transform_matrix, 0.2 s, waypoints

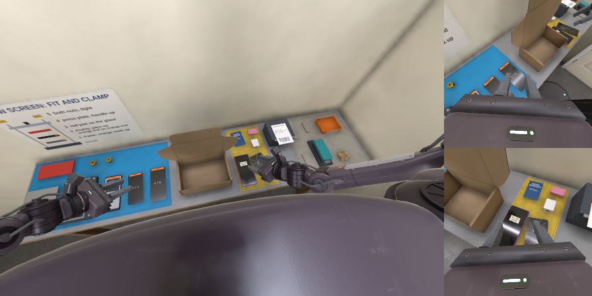R 384 -221 104, 61 35 -71, 50 -87 0, 65. L 352 285 209, 47 -55 -69, -76 -65 0, 30. Base. Head -11 61. Camera 118 -12 795, 47 -10 -88, -20 -98 0
right matrix: 0.612 0.500 0.613 0.384 0.355 -0.866 0.352 -0.221 0.707 0.002 -0.707 0.104; gripper: 0.065
left matrix: 0.450 -0.762 0.465 0.352 -0.527 -0.647 -0.551 0.285 0.721 0.003 -0.693 0.209; gripper: 0.030
base: 0.000 0.000 0.000
head: -0.199 1.070

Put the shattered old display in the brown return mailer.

right matrix: 0.624 0.488 0.611 0.383 0.348 -0.873 0.342 -0.226 0.700 -0.001 -0.714 0.103
left matrix: 0.450 -0.762 0.466 0.352 -0.528 -0.647 -0.550 0.285 0.721 0.002 -0.693 0.209
head: -0.200 1.069
